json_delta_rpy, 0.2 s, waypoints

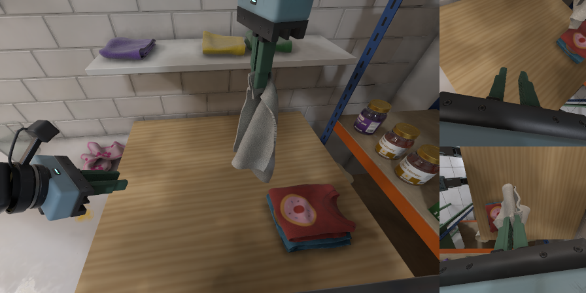R 456 -104 1245, 0 0 -100, 98 22 0, 5. L 404 179 1066, 51 -53 -68, -72 -69 -1, 22. Base. Head -6 45. Camera 155 -9 1392, 71 -7 -71, -10 -100 0

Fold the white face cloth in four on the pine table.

{"right": {"position": {"x": -3.1, "y": 0.5, "z": 2.1}, "rotation": {"roll": 0.0, "pitch": -0.2, "yaw": -0.4}, "grip": 0.00}, "left": {"position": {"x": -2.2, "y": 1.3, "z": 0.8}, "rotation": {"roll": 0.4, "pitch": -0.6, "yaw": -0.5}}, "base": {"forward": 35.7, "left": -15.2, "turn_left": -0.2}, "head": {"pan": -0.7, "tilt": -0.2}}
